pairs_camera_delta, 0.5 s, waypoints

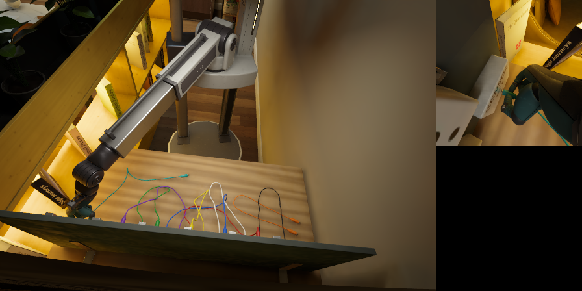R -471 291 783, 25 90 37, -95 14 29, 0, tips 18 36 104, 19 56 103, 7 33 70, -8 28 63, -17 31 56. Base. Camera 899, 9 -58 -81

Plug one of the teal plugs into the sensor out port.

position x=+0 y=+4 z=-2 rotation rx=+0.5 ry=+0.1 rz=-0.1 thumb thumb_x=+4 thumb_y=+27 thumb_z=-21 index index_x=+6 index_y=-23 index_z=-20 middle middle_x=+0 middle_y=+0 middle_z=+0 ring ring_x=-1 ring_y=+0 ring_z=-1 little little_x=+1 little_y=+0 little_z=+1 | base forward=+0 left=+0 turn_left=+0.0
